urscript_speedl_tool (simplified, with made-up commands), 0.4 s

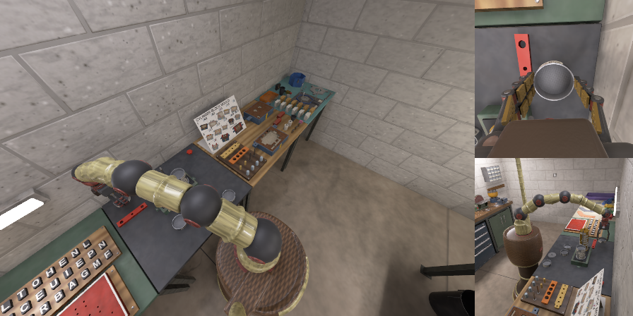R -666 867 379, 0 100 0, -77 0 64, 78. Base. Camera 960, 1 79 62, 100 -1 0

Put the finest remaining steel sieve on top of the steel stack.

speedl(in_tool([-0.209, -0.030, -0.121, 0.00, 0.00, 0.00]), a=5)
rq_move(121)
set_base([0.000, 0.000, 0.000])
